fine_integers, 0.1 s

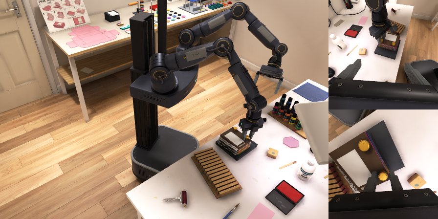R 583 -207 840, 0 0 -100, 76 65 0, 31. L 590 16 1013, -6 -72 -69, -98 17 -10, 110. Base. Camera 623 -1262 1826, -35 69 -64, 89 45 0
58266,-20730,84012,-13050,-28558,-11,3055,59042,1585,101305,15569,-19297,7700,11000,0,0,0

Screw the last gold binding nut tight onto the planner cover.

58245,-20730,83984,-9585,-29891,6,0,59040,1571,101316,15568,-19299,7701,11000,5,1,1
